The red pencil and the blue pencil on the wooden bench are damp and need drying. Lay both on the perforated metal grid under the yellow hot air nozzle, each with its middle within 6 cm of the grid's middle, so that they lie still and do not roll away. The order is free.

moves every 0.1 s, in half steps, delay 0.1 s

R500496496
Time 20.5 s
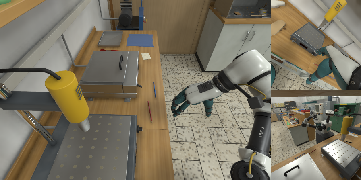C546 R547609326500600500400500505096t515488623i521606624m504606625r487607622l472604602e631610345

R500492496e493504507
R502482497e495494508
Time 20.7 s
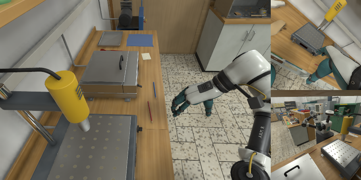C546 R547609326500600500400500505096t515488623i521606624m504606625r487607622l472604602e631610346

R505470496e495484511
R505458496501500503500e495474516
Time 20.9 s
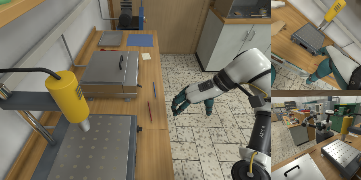C546 R547607326500600500400500505096t515488623i521606624m504606625r487607622l472604602e632609345

R503450495e501458510
R502444494e512440496
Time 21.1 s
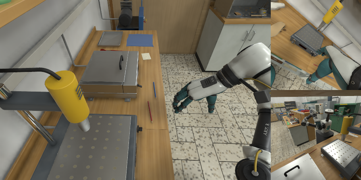C546 R548604326499600500400499505096t515488623i521606624m504606625r487607622l472604602e632605346

R500442496e515434491
R499450494e506448502
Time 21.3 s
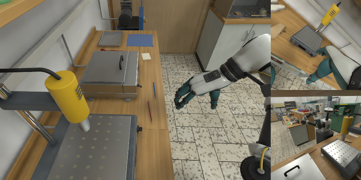C546 R548597326499600500400499505096t515488623i521606624m504606625r487607622l472604602e635598344

R498454496e501458510
R499458497e494466517
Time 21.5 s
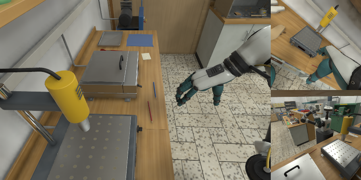C546 R548592326499600500400499505096t515488623i521606624m504606625r487607622l472604602e636591343

R499456497e497462512
R498458496e497462512
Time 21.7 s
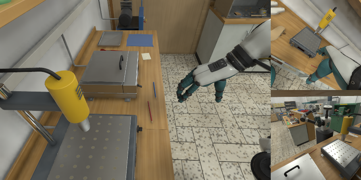C546 R548588326499600500400499504096t515488623i521606624m504606625r487607622l472604602e637586344

R499454494e501456506
R497456493e499458509
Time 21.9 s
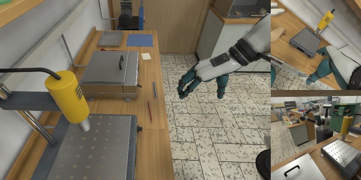C546 R548584326499600500400499504096t515488623i521606624m504606625r487607622l472604602e638581344

R498454496e500456507
R498456496e497462512
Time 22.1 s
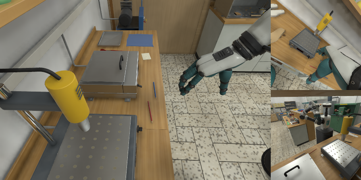C546 R548579326499600500400499505096t515488623i521606624m504606625r487607622l472604602e638575343

R498456496e497462512
R496456495e496460510
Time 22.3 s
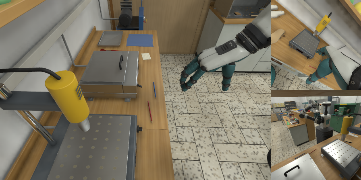C546 R548575326499600500400499505096t515488623i521606624m504606625r487607622l472604602e639570343

R495456497e497458508
R496454495e501454503
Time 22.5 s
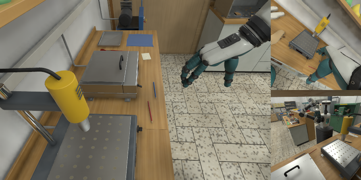C546 R548572326499600500400499504096t515488623i521606624m504606625r487607622l472604602e639565343

R496456495e500456504
R496458495e497460508
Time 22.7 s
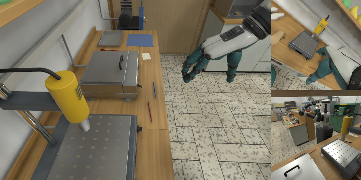C546 R548566326499600500400499505096t515488623i521606624m504606625r487607622l472604602e640559343

R495460497e495466511
R495462497501500498500e493468512
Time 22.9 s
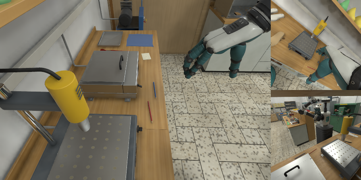C546 R548562326499600500400499505096t515488623i521606624m504606625r487607622l472604602e641554342

R495466497e484480525
R495472497e478496535
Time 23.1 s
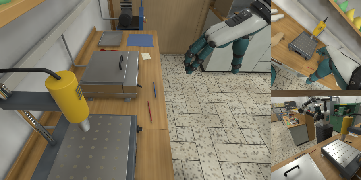C546 R548559326500600500400500505096t515488623i521606624m504606625r487607622l472604602e641549342

R493484496e481506526
Re491506511
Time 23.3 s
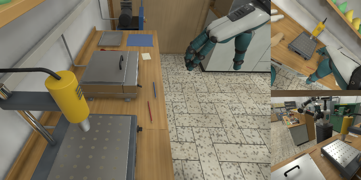C546 R548556326500600500400500505096t515488623i521606624m504606625r487607622l472604602e639548345

hold
hold
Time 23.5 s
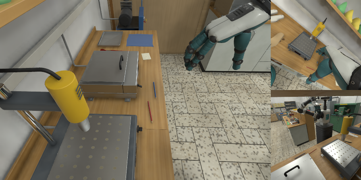C546 R547557326500600500400500505096t515488623i521606624m504606625r487607622l472604602e638548346

hold
R498494496
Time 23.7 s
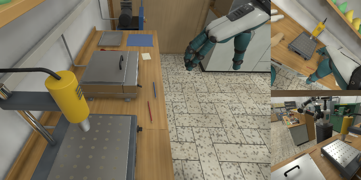C546 R547557326500600500400500505096t515488623i521606624m504606625r487607622l472604602e639547346

Rm500499500
Ri498500500m500485500r500492501l500499501
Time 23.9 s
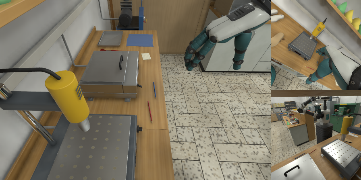C546 R547557326500600500400500505096t515488623i521606624m504606625r487607622l472604602e639547346

Ri496500500m500453485r500462496l502480507
Ri495500500m501445465r502437471l505448498
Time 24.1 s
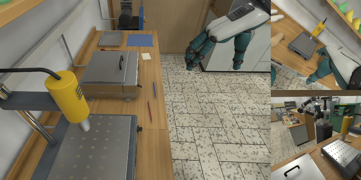C546 R547557326500600500400500505096t515488623i520606624m504596625r487601622l472603603e639547346

Rm502460454r502448450l507438471
Ri498500500m502483465r502475452l505460452
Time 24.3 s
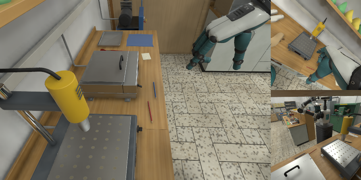C546 R547557326500600500400500505076t515488623i517605624m505552600r488552605l475564606e639547346

Rr501496474l502488464
Rl500501483
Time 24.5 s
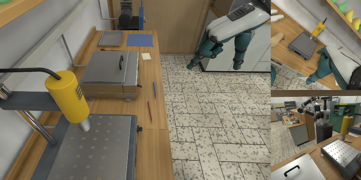C546 R547557326500600500400500505072t515488623i516605624m506544577r490540571l479537569e639547346

hold
Rr500500499
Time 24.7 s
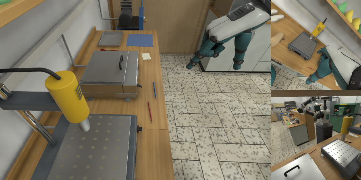C546 R547557326500600500400500505072t515488623i515605624m506543575r490540567l478539562e639547346

R491494499497498501500l500500499
R482492505496496502500
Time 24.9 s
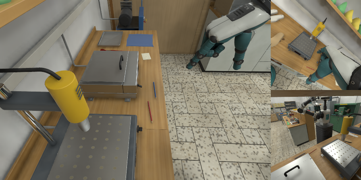C546 R547557326500600500400500505072t515488623i515606624m506543575r490540567l478539561e639547346

R471490512496494502500
R459490519495492504500
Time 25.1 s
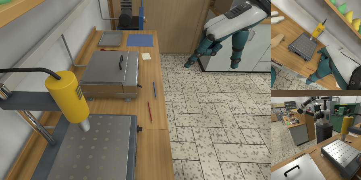C546 R546556327498600498400498503072t515488623i515606624m506543575r490540567l478539560e637549348

R450492527493490507500
R441496536492488509500
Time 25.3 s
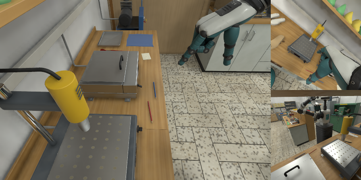C546 R541555330497600496400497500072t515488623i515606624m506543575r490540567l478539560e634549349

R431504546490488508500
R426514553489490507500
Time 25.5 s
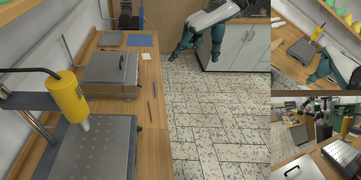C546 R535556335494600492400493495072t515488623i515606624m506543575r490540567l478539560e628554353

R420528558486490508500
R416544565486492508500e424570530
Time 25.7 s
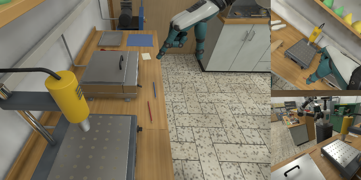C546 R527558341492599487401491492072t515488623i515606624m506543575r490540567l478539560e622558356

R414564569485494505500
R418582569486496503500e429578514
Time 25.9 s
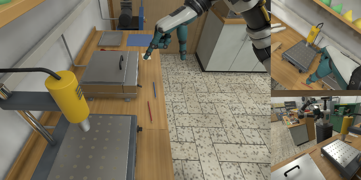C546 R518564348490598481401488489072t515488623i515606624m506543575r490540567l478539560e613565359

R421602568486498500500e430586510
R427622563488500497500e435586502
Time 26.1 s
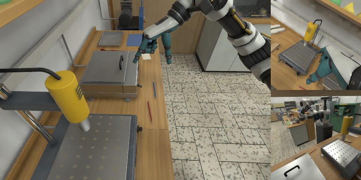C546 R510574355490596475402486489072t515488623i515606624m506543575r490540567l478539560e606573361

R440634554489502495500e444580495
R451642544488502493500e456584491
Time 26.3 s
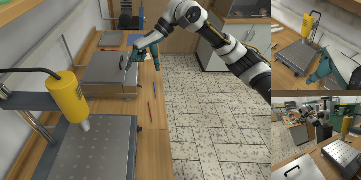C546 R502588362491595470401488489072t515488623i515606624m506543575r490540567l478539560e599582362

R464646534489502491500
R475640524492502490500
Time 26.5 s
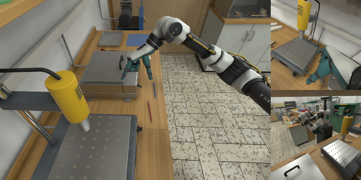C546 R499600366493594466401489490072t515488623i515606624m506543575r490540567l478539560e594591361

R486634515493502489500
R494618506495502490500
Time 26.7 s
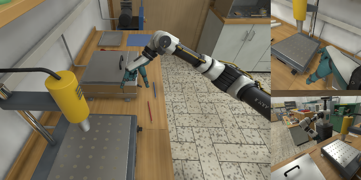C546 R495619369497592462401494491072t515488623i515606624m506543575r490540567l478539560e590599359

R499598502495502492500
R503572499497500493500
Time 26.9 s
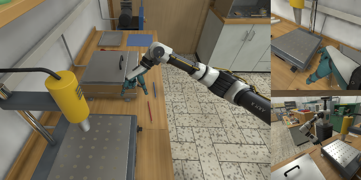C546 R495631370501591459400497492072t515488623i515606624m506543575r490540567l478539560e588605357

R505548496499500494500
R505522496
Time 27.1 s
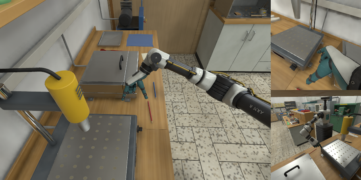C546 R495637370502591458400499492072t515488623i515606624m506543575r490540567l478539560e587609355

R504504498
hold
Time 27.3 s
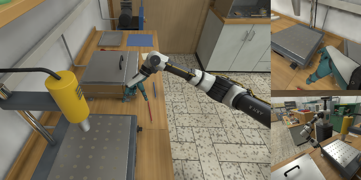C546 R495641370503591458400500492072t515488623i515606624m506543575r490540567l478539560e587610355

R502494497500500500500
hold
R507502500t500510502i500490502
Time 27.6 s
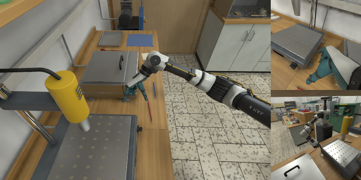C546 R495641370504591458400500492072t515488623i515606624m506543575r490540567l478539560e587610355

R516514505500498496500t500512501i500489501
R525528509504494490500t500513501i500487500
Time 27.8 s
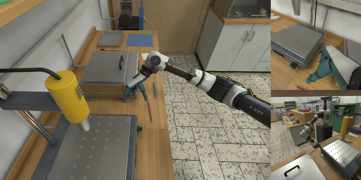C546 R496642370504591458400500492063t515493624i515599625m506543575r490540567l478539560e587610355

R530542509506492487500t500509497i500488492
R531552510511490486500t500510491i500487484
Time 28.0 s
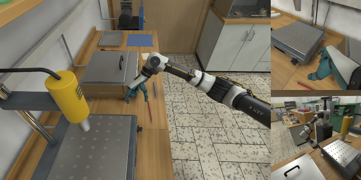C546 R498644371507591459401503490054t515500625i515593625m506543575r490540567l478539560e587611355

R532560509516490486500t501513483i501489484
R541562510511492490500i501490490
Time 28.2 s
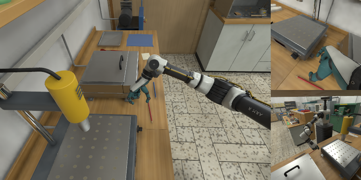C546 R502652373515592464402510486038t516509619i516580613m506543575r490540567l478539560e587612354

R554556513494496498500t500511490i501490497
R558544518483502508500t500510497i500495500
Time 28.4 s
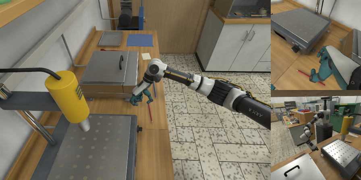C546 R507659374518592466402514484028t516516608i516575608m506543575r490540567l478539560e588614354

R548534518484508514500t501506499i501495500
R534526514491512514500i500496500
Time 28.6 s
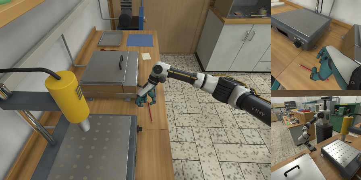C546 R511663376516591461402510484021t516521607i517571608m506543575r490540567l478539560e593612356

R522528509497512512500
R512528503501508510500i500498500
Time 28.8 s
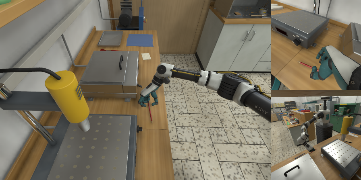C546 R515667378508590457401504489017t517523607i517568608m506543575r490540567l478539560e598608357

R506526499503506507500t500503500
R502516497t499500500
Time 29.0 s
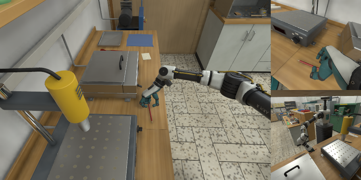C546 R516670379504590457400500491017t517523607i517567608m506543575r490540567l478539560e600607358

R502506497t500504498i501495498m500501498r500501498l501500498
Rt500501499i500499499m500501500r500500499l501500499
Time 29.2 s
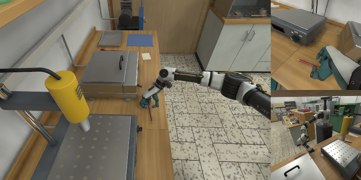C546 R516672378503591458400500492016t517525607i517567608m506543574r490540566l478539560e601607358

R502496497t501505499i501496499m500500498r500500498l501500498
Rt500501501i499503501m500500501r500500501l500500501
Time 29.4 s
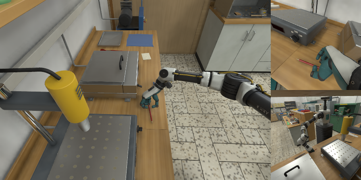C546 R516673379503591458400500492013t517527605i518564607m506544574r490540565l479539559e601608358

Rt500500501
hold
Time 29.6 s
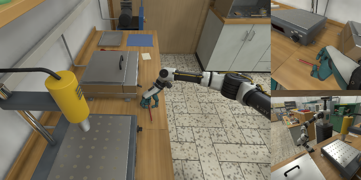C546 R516672379503591458400500492011t517528606i518564607m506543573r490540565l479539558e601608358

R503494495
R504492493
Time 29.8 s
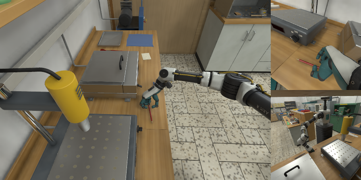C546 R516672378503591458400500492013t517527606i517567607m506544574r490540566l479539560e601608358

hold
hold
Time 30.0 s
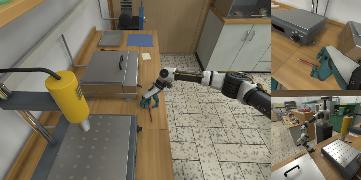C546 R516672378503591458400500492013t517527606i517567608m506544574r490540566l479539560e602607358

hold
R500498496
R501514498
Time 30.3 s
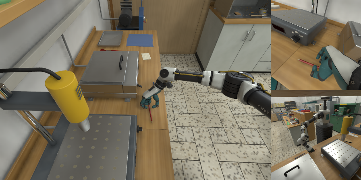C546 R516672378503591458400500492013t517527606i517567608m506544574r490540566l479539560e602606358

R502530501
R500534500
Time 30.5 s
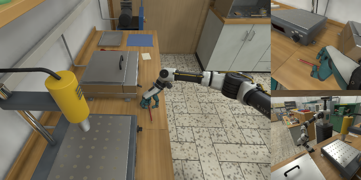C546 R516673378503591458400500492013t517527606i517567608m506544574r490540566l479539560e601608357

R501526498
R501512498
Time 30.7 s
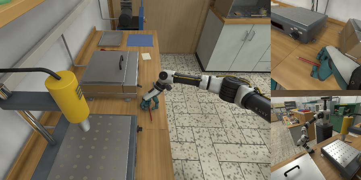C546 R516677379503590457400500492013t517527606i517567608m506544574r490540566l479539560e600612356

R502502497
R502498497
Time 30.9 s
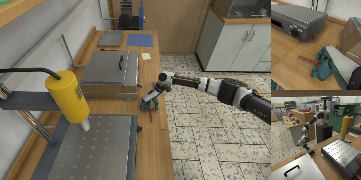C546 R516680379503590457400500492013t517527606i517567608m506544574r490540566l479539560e599614355

R502500497
hold
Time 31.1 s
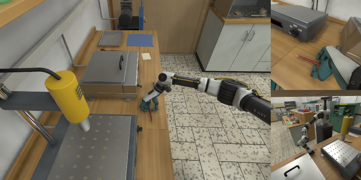C546 R516680379503591458400500492013t517527606i517567608m506544574r490540566l479539560e599614355

hold
Rt500505500i500495500
